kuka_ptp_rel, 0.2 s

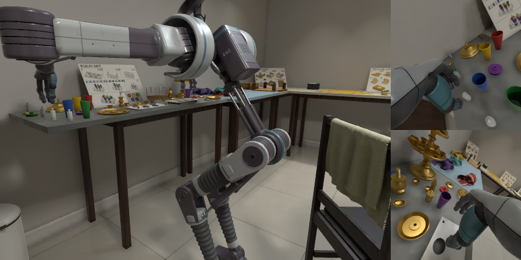R joints 142 71 -111 117 66 -111 131, 631 -495 913, 0 -2 -100, -1 -100 2, 82, tips 21 7 153, 34 108 155, 9 110 155. L joints 98 88 -63 120 70 -61 35, 648 469 919, -1 0 -100, -100 2 1, 38, tips 21 -29 153, 34 -87 155, 9 -87 155. Torso joints 326. Base. Camera -550 932 1047, 60 -77 -24, -79 -61 0

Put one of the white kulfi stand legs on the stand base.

R: PTP_REL {A1 0.04, A2 0.06, A3 0.04, A4 0.13, A5 -0.13, A6 0.04, A7 -0.18}
L: PTP_REL {A1 -1.91, A2 -0.21, A3 -0.97, A4 0.44, A5 -2.54, A6 2.63, A7 1.33}
L: GRIP(38.1)
